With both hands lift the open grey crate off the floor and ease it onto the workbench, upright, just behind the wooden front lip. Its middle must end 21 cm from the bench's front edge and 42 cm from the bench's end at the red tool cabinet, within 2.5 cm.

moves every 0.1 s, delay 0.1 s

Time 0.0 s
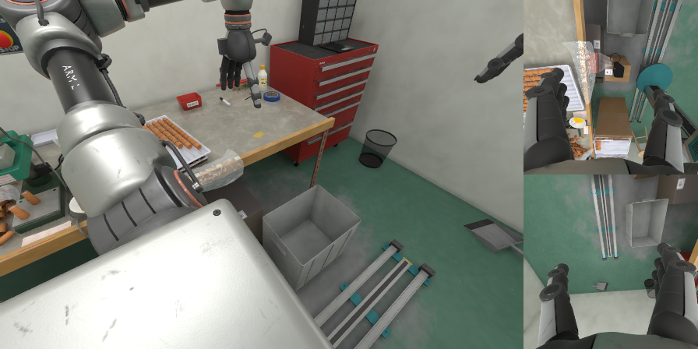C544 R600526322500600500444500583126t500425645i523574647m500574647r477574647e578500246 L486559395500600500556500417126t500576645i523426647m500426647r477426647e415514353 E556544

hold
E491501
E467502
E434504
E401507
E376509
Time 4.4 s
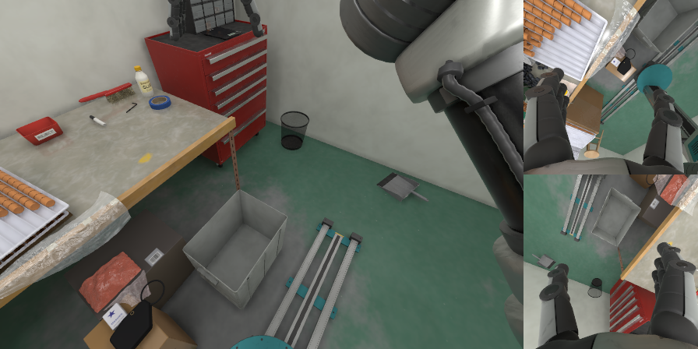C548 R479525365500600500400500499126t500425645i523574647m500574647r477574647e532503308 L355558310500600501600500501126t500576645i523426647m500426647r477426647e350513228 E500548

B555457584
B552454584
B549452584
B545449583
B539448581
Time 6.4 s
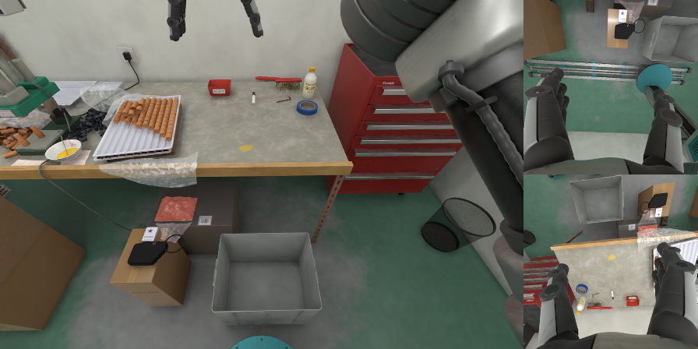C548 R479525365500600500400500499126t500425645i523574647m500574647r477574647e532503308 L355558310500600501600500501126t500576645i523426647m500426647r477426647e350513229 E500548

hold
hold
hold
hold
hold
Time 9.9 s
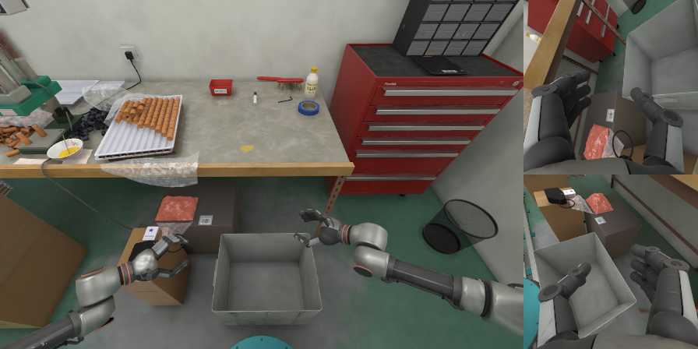C548 R539678342430553548550488586059t500461645i523538647m500538647r477538647e632614255 L435679320569541560521568429060t500539645i523462646m500462646r477462646e363610221 E500548

R522544484490523504500 L523533502476466486500
R522543484490524504500 L524533501476466485500
R522543482490525503500 L523535501477466484500
R522542482490525503500 L521536502477467484500
R521540482490526503500 L518538503478468484500e579531484
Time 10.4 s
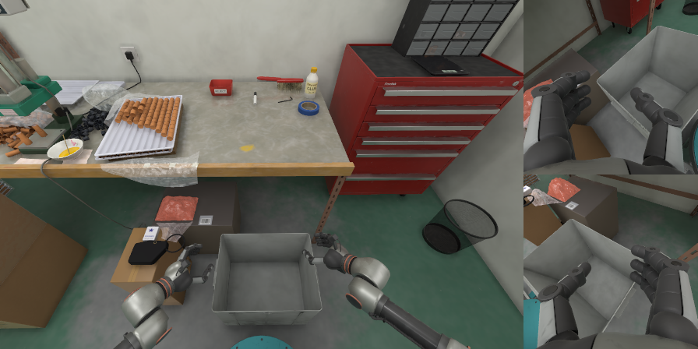C548 R552701333450559563582508557059t500461645i523538647m500538647r477538647e613631225 L447698321541555573578520441060t500539645i523462646m500462646r477462646e397632206 E500548

R520537483490525502500 L516539503480469484500e578524492
R517532485491522501500 L511536502483474486500e569517499
R513525488493518501500 L506531502486479489500e554510504
R508518492495513501500 L503524502490485492500e537506506
R504512496497509500500 L501516502494490495500e524504505
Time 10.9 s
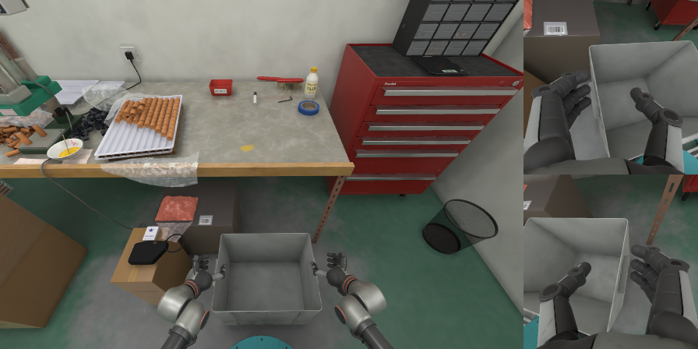C548 R562717325472567568596517523059t500461645i523538647m500538647r477538647e590638210 L453716322525567570597485479060t500539645i523462646m500462646r477462646e428640206 E500548

R501506499 L500508501497495498500e513502502
L499502500499498500500e505500501
Le501500500
hold
R499501500 L500501501t500498500i500502500m500502500r500502500
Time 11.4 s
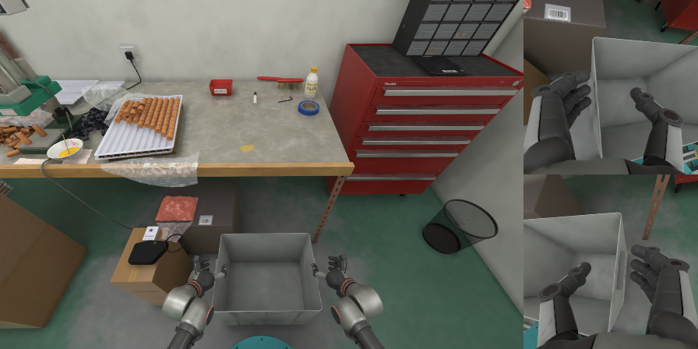C548 R562718324475568568597517519059t500461645i523538647m500538647r477538647e586639210 L452718322523569569597483485060t500539645i523462646m500462646r477462646e432641207 E500548

R499507501t500504500i500498500m500498500r500498500 L499507501t500496499
R498515503t500502500 L498516502t500498500
R495525506499501500500t500504500 L495525506t500496499i500502500m500502500r500502500
R492531508t500511498i500494499m500494499r500494499 L493531508t500490499i500506500m500506500r500506500
R493532507t500503500i500496500m500496500r500496500 L494532507t500497500i500504500m500504500r500504500
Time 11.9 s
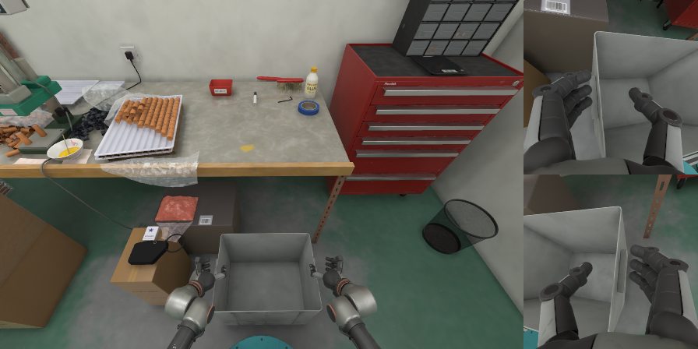C548 R560728326475569568597517518053t500465645i523535646m500535646r477535646e581642216 L451728325523569569597483484052t500535644i523465646m500465646r477465646e432643213 E500548

R497529504t500506499i500496500m500496500r500496500 L496530504500500501500t500494500i500504500m500504500r500504500
R499526501t500500501 L499526501t500500501i500501500m500501500r500501500
R500523500t500503500 L500522500t500498500i500501500m500501500r500501500
R500519500t500510498i500495499m500495499r500495499 L500519500t500490498i500506499m500506499r500506499
R500517500t500503500i500496500m500496500r500496500 L500518500t500497500i500505500m500505500r500505500
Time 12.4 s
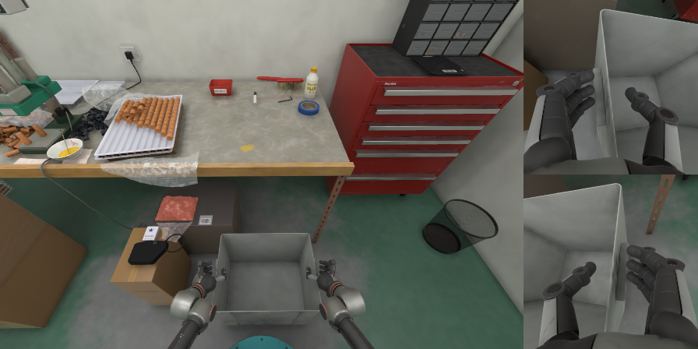C548 R559742327475569568597517518043t500470644i523531646m500531646r477531646e577644226 L450742326523568569597483484043t500530644i523469646m500469646r477469646e434645223 E500548

R500515500i500496500m500496500r500496500 L500515499
R500512500t500503500 L500511500t500497500
R500507500t500499501 L500507500t500491498i500504499m500504499r500504499
Rt500503500i500499500m500499500r500498500 Lt500493499i500503500m500503500r500503500
Rt500498501r500498500 Lt500503501i500500501m500500501r500502500
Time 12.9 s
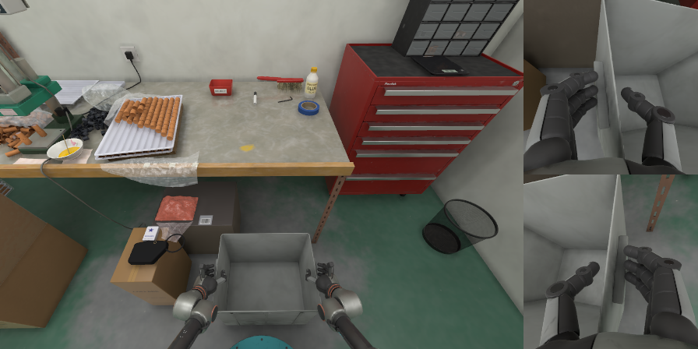C548 R559747327475569568597517518036t500473644i523527646m500527646r477529646e576645230 L449747326523569569597484484029t500522643i523475646m500475646r477472646e435645228 E500548

Rt500501500i500498500m500498500r500500501 Lt500502502i500501501m500501501r500499501
Rt500504500i500496500m500496500r500501500 Lt500499501i500504500m500504500
Rt500504500 Lt500497501i500505500m500505500
Ri500496501m500496501r500499500 Lt500496500i500505500m500505500
Rt500504501i500496501m500496501r500499500 Lt500496500i500505500m500505500
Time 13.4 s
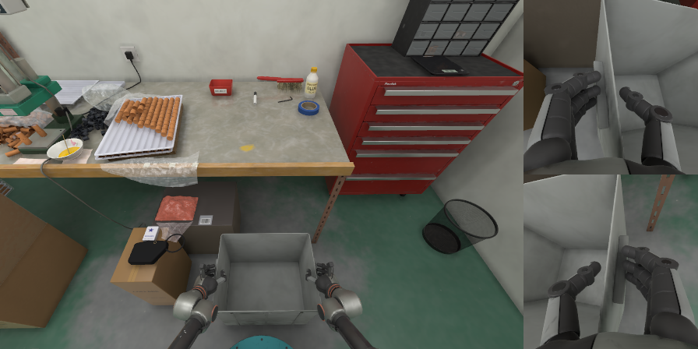C548 R559747327475569568597517518028t500477644i523523646m500523646r477530647e576645230 L450747326523569569597484484025t500522645i523478647m500478647r477471647e435645228 E500548

Rt500504500i500496500m500496500 Lt500495500i500505500m500505500
Rt500504500i500494500m500494500 Li500505500m500505500
Rt500505500i500494500m500494500 Lt500496500i500505500m500505500
Rt500505500i500495500m500495500 Lt500495500i500505500m500505500
Rt500505500i500494500m500494500 Li500505500m500505500
